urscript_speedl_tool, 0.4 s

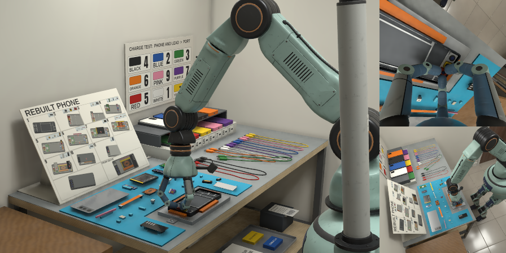R -18 597 1323, 1 98 -21, -55 -17 -82, 11, tips 0 -12 132, 12 6 133, -13 6 133. Base. Camera 614, 0 26 96, 100 -1 0

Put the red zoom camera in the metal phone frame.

speedl(in_tool([-0.003, -0.004, -0.001, 0.00, 0.00, 0.00]), a=5)
rq_move(255)
set_thumb([0.000, 0.000, 0.000])
set_index([0.000, 0.000, 0.000])
set_middle([0.000, 0.000, 0.000])
set_base([0.000, 0.000, 0.000])
